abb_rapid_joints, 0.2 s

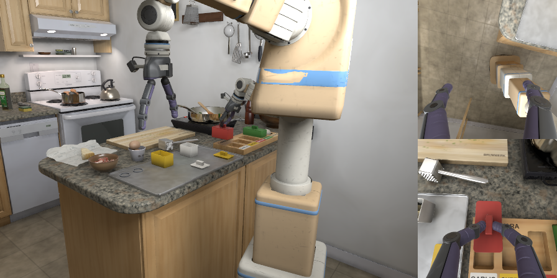R joints 17 -3 49 98 -20 -82 75, 423 -504 1033, 48 -13 -87, -26 -96 0, 7, tips 0 -9 145, 0 14 146. L joints 114 48 -102 133 -84 16 -95, 294 286 1221, 0 0 -100, 0 -100 0, 126, tips 0 75 146, 0 -74 147. Torso joints 742. Base. Camera -115 926 1376, 38 -89 -27, -92 -40 1
T_ROB_R: MoveAbsJ [16.8,-2.6,49.2,98.2,-20.4,-82.0,75.3], vmax, fine, tool0;
T_ROB_R: g_MoveTo 7.2;
T_ROB_R: Set_thumb [0.0,-9.3,144.7];
T_ROB_R: Set_index [0.0,14.5,145.6];
T_ROB_L: MoveAbsJ [114.1,47.7,-101.5,133.2,-83.7,16.1,-95.2], vmax, fine, tool0;
T_ROB_L: g_MoveTo 126.1;
T_ROB_L: Set_thumb [0.0,74.6,146.0];
T_ROB_L: Set_index [0.0,-74.0,146.6];
Set_torso [741.9];
Set_base [0.0,0.0,0.0];

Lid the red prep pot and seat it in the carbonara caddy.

T_ROB_R: MoveAbsJ [20.6,-1.6,60.4,96.5,-24.6,-83.7,68.2], vmax, fine, tool0;
T_ROB_R: g_MoveTo 0.0;
T_ROB_R: Set_thumb [0.0,13.5,131.3];
T_ROB_R: Set_index [0.0,-21.4,124.6];
